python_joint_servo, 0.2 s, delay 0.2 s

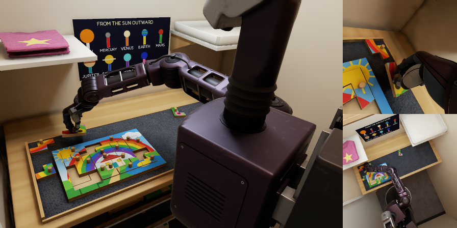R joints 94 17 -112 70 70 -46 55, 647 -17 72, 0 0 -100, 98 21 0, 7, tips 13 30 104, 19 49 105, 5 49 105, -8 34 52, -18 34 47. Torso joints 626. Base. Camera -74 316 572, 56 -67 -49, -74 -67 7
arm.servo_j([1.634, 0.289, -1.948, 1.214, 1.215, -0.801, 0.962])
arm.gripper.move(0.007)
arm.move_thumb(0.013, 0.030, 0.104)
arm.move_index(0.019, 0.049, 0.105)
arm.move_middle(0.005, 0.049, 0.105)
arm.move_ring(-0.008, 0.034, 0.052)
arm.move_little(-0.018, 0.034, 0.047)
torso.move(0.626)
base.move(0.000, 0.000, 0.000)

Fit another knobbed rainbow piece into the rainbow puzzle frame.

arm.servo_j([1.697, 0.139, -1.996, 1.427, 1.084, -1.258, 1.794])
arm.gripper.move(0.003)
arm.move_thumb(0.013, 0.032, 0.104)
arm.move_index(0.019, 0.048, 0.104)
arm.move_middle(0.005, 0.049, 0.104)
arm.move_ring(-0.008, 0.035, 0.052)
torso.move(0.625)
